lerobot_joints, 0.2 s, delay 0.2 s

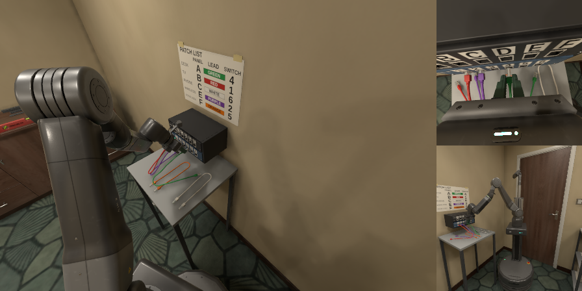R joints 57 46 89 -46 35 -88, 264 -575 135, -20 -47 -86, -92 39 -1, 12. Torso joints 520. Base. Head -67 42. Camera -137 -80 718, 29 -69 -67, -92 -38 0
{"j1.pos": 57.2, "j2.pos": 46.0, "j3.pos": 89.0, "j4.pos": -46.4, "j5.pos": 35.5, "j6.pos": -87.7, "grip.pos": 11, "t1.pos": 519.8, "forward.pos": 0.0, "left.pos": 0.0, "turn_left.pos": 0.0, "pan.pos": -67.4, "tilt.pos": 41.9}

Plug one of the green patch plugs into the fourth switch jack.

{"j1.pos": 55.9, "j2.pos": 46.4, "j3.pos": 90.9, "j4.pos": -56.0, "j5.pos": 38.2, "j6.pos": -74.0, "grip.pos": 0, "t1.pos": 519.8, "forward.pos": 0.0, "left.pos": 0.0, "turn_left.pos": 0.0, "pan.pos": -67.4, "tilt.pos": 41.9}
